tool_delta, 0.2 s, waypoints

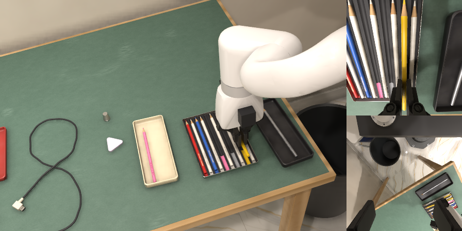R 337 568 761, 0 100 0, -31 0 -95, 89. L 74 799 611, 2 100 -9, 97 0 25, 6. Camera 846, -8 76 65, 99 11 0

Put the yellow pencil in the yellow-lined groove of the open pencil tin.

R500500500 L500499507500500500494
